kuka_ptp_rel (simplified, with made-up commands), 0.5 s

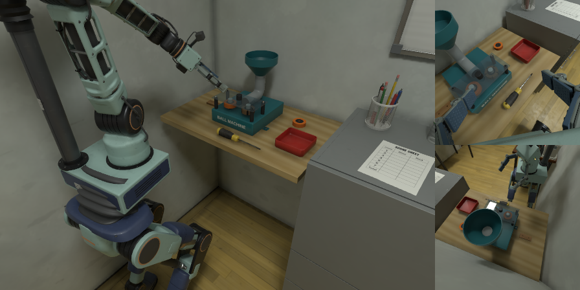R joints -16 -19 -9 142 -61 49 -89, 378 -141 1030, 44 -57 -69, -73 -68 10, 135. Torso joints 260. Base. Camera -452 -622 1425, 70 43 -57, 50 -86 -2

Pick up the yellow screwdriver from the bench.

PTP_REL {A1 -1.58, A2 22.66, A3 -11.21, A4 -13.59, A5 30.89, A6 -0.42, A7 0.75}
GRIP(63.6)
SET_base({forward -0.3, left 0.0, turn_left 0.00})
